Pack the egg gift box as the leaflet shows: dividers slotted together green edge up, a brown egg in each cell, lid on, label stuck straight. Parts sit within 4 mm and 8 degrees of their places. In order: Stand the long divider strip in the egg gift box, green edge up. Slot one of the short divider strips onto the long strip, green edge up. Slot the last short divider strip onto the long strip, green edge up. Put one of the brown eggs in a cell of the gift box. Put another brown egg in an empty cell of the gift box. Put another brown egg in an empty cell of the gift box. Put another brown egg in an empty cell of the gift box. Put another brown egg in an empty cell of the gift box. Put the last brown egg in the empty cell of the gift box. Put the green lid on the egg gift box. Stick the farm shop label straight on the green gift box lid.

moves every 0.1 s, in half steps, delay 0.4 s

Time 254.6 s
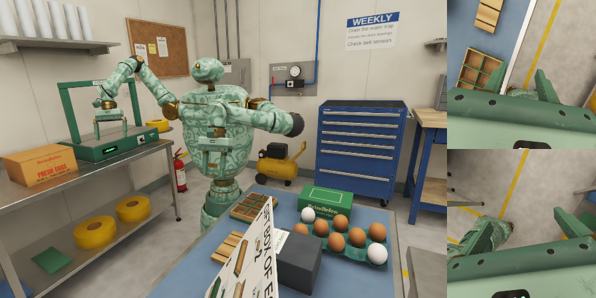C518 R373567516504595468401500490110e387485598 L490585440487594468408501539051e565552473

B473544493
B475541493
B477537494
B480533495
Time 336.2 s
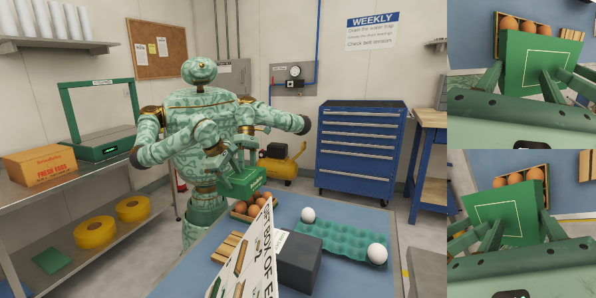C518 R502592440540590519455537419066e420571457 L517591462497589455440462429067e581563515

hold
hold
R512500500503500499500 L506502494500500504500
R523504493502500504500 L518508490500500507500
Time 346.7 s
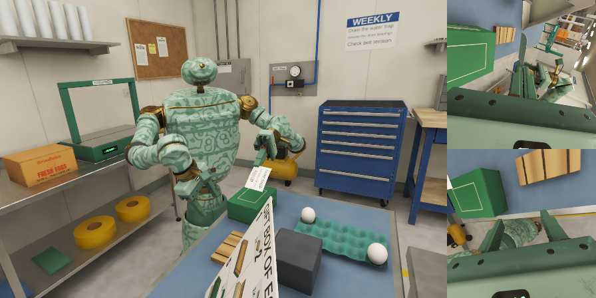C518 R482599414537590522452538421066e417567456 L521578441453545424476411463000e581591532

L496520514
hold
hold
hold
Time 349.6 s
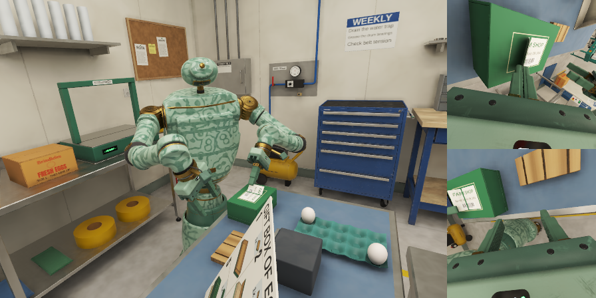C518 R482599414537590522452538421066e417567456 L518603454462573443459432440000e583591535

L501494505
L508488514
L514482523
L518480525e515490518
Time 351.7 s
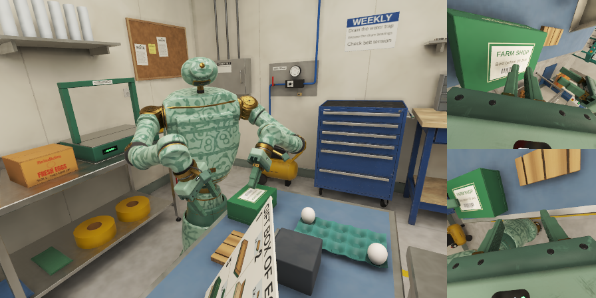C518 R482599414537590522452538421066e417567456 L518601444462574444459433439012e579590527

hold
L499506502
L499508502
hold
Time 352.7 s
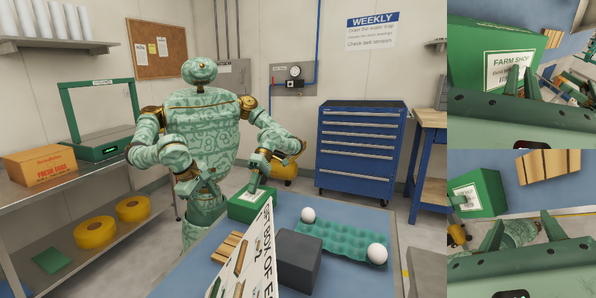C518 R482599414537590522452538421066e417567456 L517604442462573444459432439012e577591527

L505434559500500500540
L502440559500502500540
L502448552500502500540
L502462540503500499512
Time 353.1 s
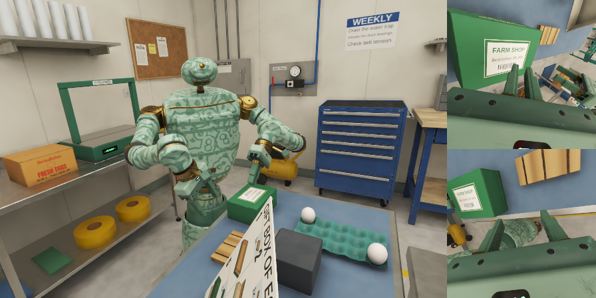C518 R482599414537590522452538421066e417567456 L518594448462573444459432439012e581586528

L502474527
L501484514
hold
hold
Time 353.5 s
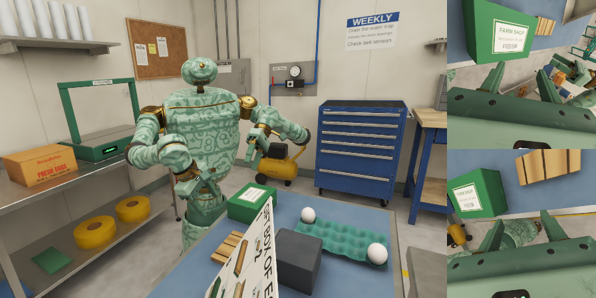C518 R482599414537590522452538421066e417567456 L518584458462573443459432440060e586581530

hold
hold
hold
hold
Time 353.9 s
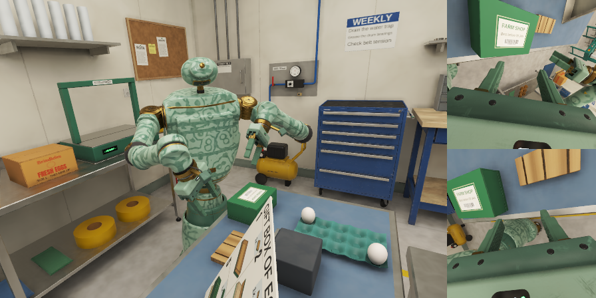C518 R482599414537590522452538421066e417567456 L519581460462574444459432439060e588577530

hold
hold
L499500502
hold
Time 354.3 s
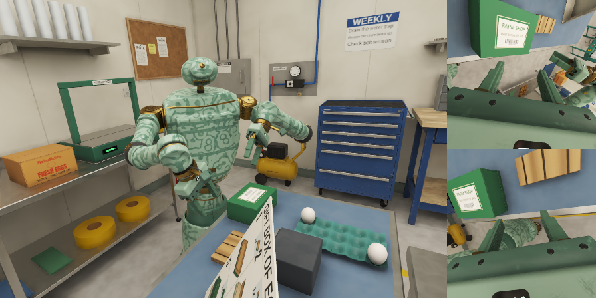C518 R482599414537590522452538421066e417567456 L519581460462574444459433439060e588577530

hold
hold
hold
hold
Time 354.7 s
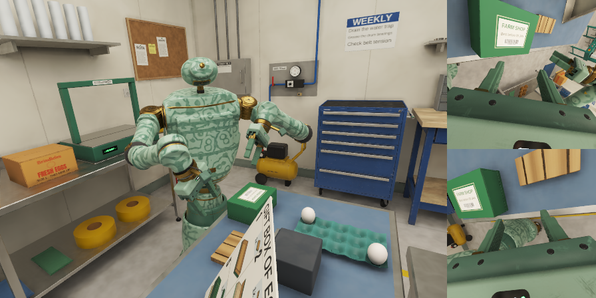C518 R482599414537590522452538421066e417567456 L519581460462574444459433439060e588577530

done
